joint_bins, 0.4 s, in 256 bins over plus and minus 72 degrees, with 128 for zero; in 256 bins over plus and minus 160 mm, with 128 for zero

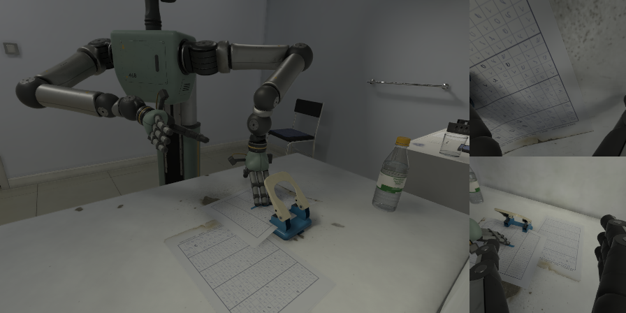R joints 66 6 -94 103 -1 -29 147, 445 333 1028, 32 92 -23, 94 -28 20, 126, tips 0 -76 145, 23 74 147, 0 74 147, -23 74 147. L joints 67 102 -95 123 -63 -11 137, 276 497 820, 2 0 -100, -87 -49 -2, 126, tips 0 102 125, 23 -102 129, 0 -103 128, -23 -103 128. Torso joints 729. Camera 997 614 1206, -91 -24 -34, -27 96 5

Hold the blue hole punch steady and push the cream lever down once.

128 128 128 128 128 128 128 255 128 128 128 128 128 128 128 128 128 128 128 128 128 127 130 120 128 132 123 255 128 128 128 128 128 128 128 129 129 128 128 128 128
